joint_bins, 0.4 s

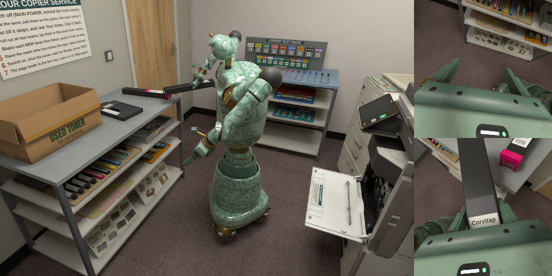R joints 40 138 -74 128 -1 28 -109, 310 -487 961, 61 27 -75, 40 -92 -1, 62. L joints 40 136 -72 127 -3 27 -105, 323 488 963, 61 -27 -74, -39 -92 0, 100. Torso joints 254. Base. Camera 305 1458 1629, -5 -86 -50, -100 6 0

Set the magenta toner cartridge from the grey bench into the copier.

128 128 128 128 128 128 128 120 128 128 128 128 128 128 128 232 128 119 128 118
